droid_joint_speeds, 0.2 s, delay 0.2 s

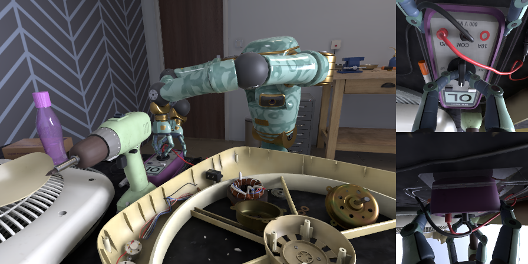R joints 91 55 -107 124 34 -42 -30, 435 -92 37, 58 39 -71, -56 83 0, 80, tips 0 -42 96, 0 49 96. L joints 103 -1 -108 66 -85 77 -172, 476 -61 57, 10 6 -99, -53 85 0, 2, tips 0 7 95, 0 -7 95. Torso joints 256. Camera 787 506 323, -59 -75 -31, -77 63 -5

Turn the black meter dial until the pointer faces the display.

[0.00, 0.00, 0.00, 0.00, 0.00, 0.00, 0.00, 0.22, 0.000, 0.000, 0.000, 0.000, 0.000, 0.000, 0.00, 0.00, 0.00, 0.00, 0.00, 0.00, 0.00, 0.82, 0.000, 0.036, 0.003, 0.000, -0.033, 0.003, 0.000]
